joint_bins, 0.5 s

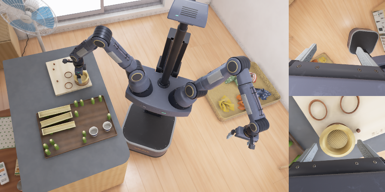R joints 58 17 -33 110 14 36 -27, 89 -572 88, 0 0 -100, -94 -34 0, 110. L joints 40 2 0 95 -16 71 -36, 306 497 275, 0 0 -100, 0 -100 0, 110. Torso joints 535. Camera 938 -37 1509, -51 -4 -86, -27 95 12

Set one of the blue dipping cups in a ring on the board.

60 107 125 154 74 122 217 226 128 128 128 128 128 128 128 255 128
